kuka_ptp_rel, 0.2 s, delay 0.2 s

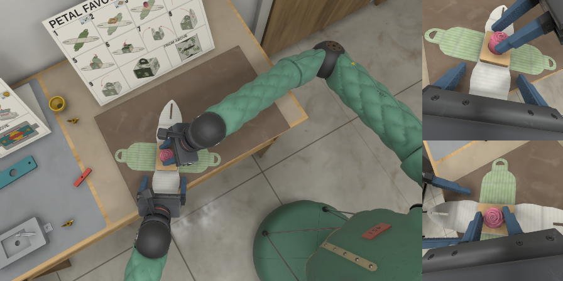R joints 71 15 -69 111 -119 77 26, 675 237 850, 28 55 -79, 89 -45 0, 40. L joints 82 83 -87 137 -110 39 19, 620 288 827, 57 -51 -64, -67 -74 0, 102. Torso joints 455. Camera 451 258 1781, 18 -16 -97, -65 -76 0

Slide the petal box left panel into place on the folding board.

R: PTP_REL {A1 -0.05, A2 0.05, A3 -0.03, A4 -0.01, A5 -0.02, A6 -0.07, A7 -0.05}
R: GRIP(30.4)
